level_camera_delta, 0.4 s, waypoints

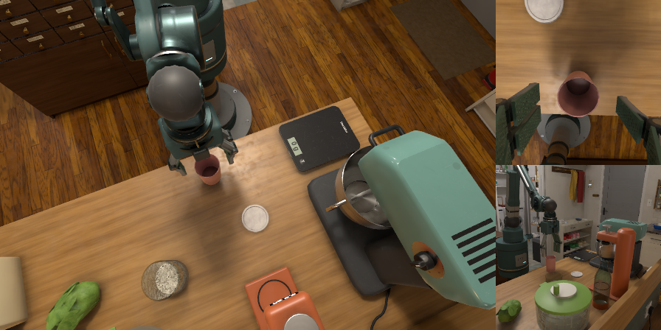R -105 668 240, 0 100 0, -92 0 -38, 112. Camera 806, 1 95 32, 100 -1 0

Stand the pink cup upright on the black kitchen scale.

R500531500500500501489
